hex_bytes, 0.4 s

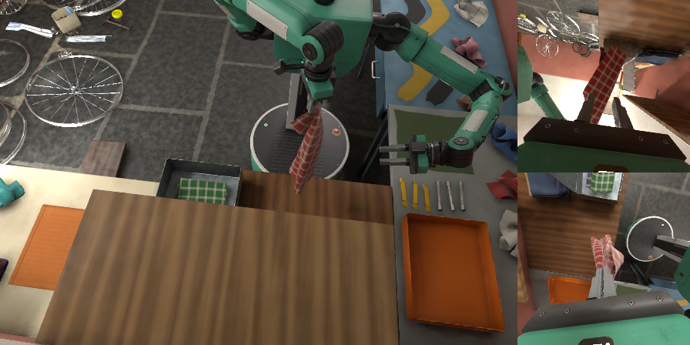R 133 761 597, 1 100 -4, -21 5 98, 2. L 375 960 565, -95 27 12, -13 0 -99, 34. Base. Camera 1277, -1 88 47, 100 1 0

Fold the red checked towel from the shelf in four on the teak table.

80F80D84F7EE7F650AFFF7C37FF8567FD7D8807B1A800800800
